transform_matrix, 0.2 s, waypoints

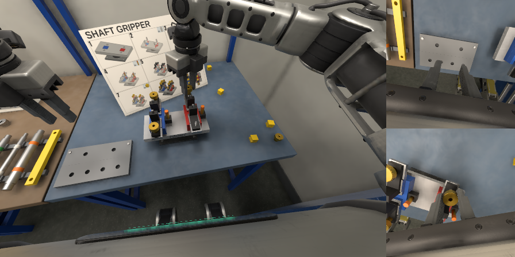R 476 -28 146, 1 1 -100, 63 -78 0, 26. L 344 284 187, 0 0 -100, 2 -100 0, 36. Base. Head -6 54. Camera 112 -7 423, 58 -6 -81, -10 -100 0
right matrix: 0.776 0.630 0.006 0.476 0.630 -0.776 0.006 -0.028 0.009 0.000 -1.000 0.146; gripper: 0.026
left matrix: 1.000 0.018 0.001 0.344 0.018 -1.000 -0.001 0.284 0.001 0.001 -1.000 0.187; gripper: 0.036
base: 0.000 0.000 0.000
head: -0.100 0.949

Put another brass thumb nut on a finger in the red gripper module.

right matrix: 0.776 0.631 0.007 0.476 0.631 -0.776 0.006 -0.028 0.009 -0.001 -1.000 0.141; gripper: 0.000
left matrix: 1.000 0.018 0.002 0.344 0.018 -1.000 -0.001 0.284 0.002 0.001 -1.000 0.187
head: -0.100 0.946
